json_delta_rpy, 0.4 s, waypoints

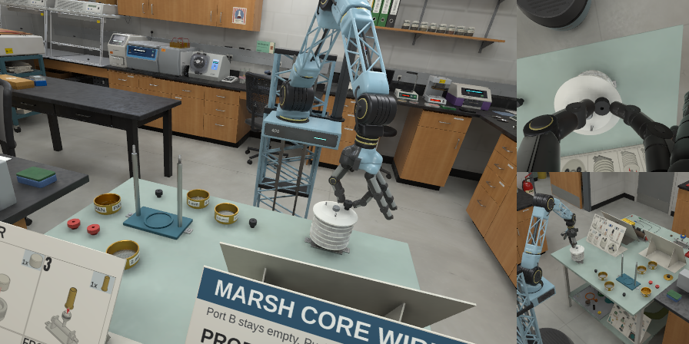R 656 272 172, 1 -1 -100, 26 96 -1, 22, tips 0 -25 175, 30 120 161, 0 20 176, -30 117 163. Base. Camera 1526 151 619, -89 -17 -43, -24 96 11

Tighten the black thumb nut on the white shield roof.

{"arm": {"position": {"x": 0.8, "y": 0.1, "z": 0.5}, "rotation": {"roll": 0.4, "pitch": -0.2, "yaw": -26.6}, "grip": 0.03, "thumb": {"thumb_x": 0.0, "thumb_y": 10.7, "thumb_z": -3.5}, "index": {"index_x": 0.0, "index_y": -14.3, "index_z": 9.8}, "middle": {"middle_x": 0.0, "middle_y": -14.6, "middle_z": -4.1}, "ring": {"ring_x": 0.0, "ring_y": -9.9, "ring_z": 6.8}}, "base": {"forward": -0.4, "left": 0.0, "turn_left": 0.0}}
